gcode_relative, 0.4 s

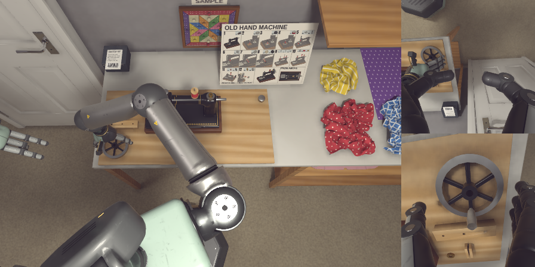R 556 26 65, 0 0 -100, 49 87 0, 126, tips 0 -76 145, 23 75 146, 0 74 147, -23 74 147. L 545 269 366, -1 0 -100, 56 83 0, 38, tips 0 29 129, 23 -102 129, 0 -27 131, -23 -102 129. Base. Camera 42 -164 1199, 31 -15 -94, -45 -89 -1

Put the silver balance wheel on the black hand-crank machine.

T1 G91 G1 X-3.2 Y3.3 Z-9.3 A-0.1 B0.1 C0.6 S125.5
